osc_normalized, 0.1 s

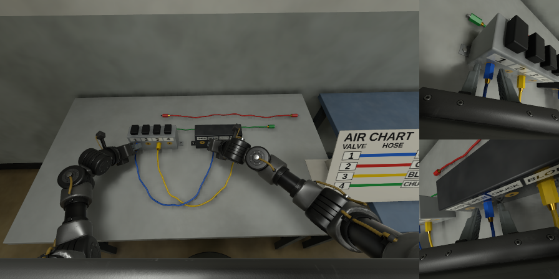R 601 -19 60, 59 34 -73, 3 -91 -41, 32. L 593 316 60, 70 -28 -66, 2 -91 41, 32. Base. Head 0 55. Camera 121 0 787, 57 0 -82, 0 -100 0

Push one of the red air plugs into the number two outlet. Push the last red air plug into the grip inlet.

[-0.002, -0.007, 0.021, 0.015, 0.015, 0.004, 0.41, -0.003, 0.008, 0.020, 0.000, -0.015, 0.014, 0.41, 0.000, 0.000, 0.000, 0.000, 0.000]
